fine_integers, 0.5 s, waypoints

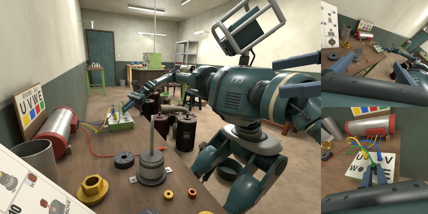R 492 -316 78, 81 34 -48, 39 -92 0, 14. L 291 304 322, 55 -79 -27, -72 -62 33, 110. Base. Camera 630 485 348, -38 -87 -31, -92 39 3
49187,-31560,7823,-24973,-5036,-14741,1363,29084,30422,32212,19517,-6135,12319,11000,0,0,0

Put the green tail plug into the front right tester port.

49192,-31543,6298,-25110,-5067,-14609,662,29124,30403,32199,19520,-6130,12313,11000,-3,2,1
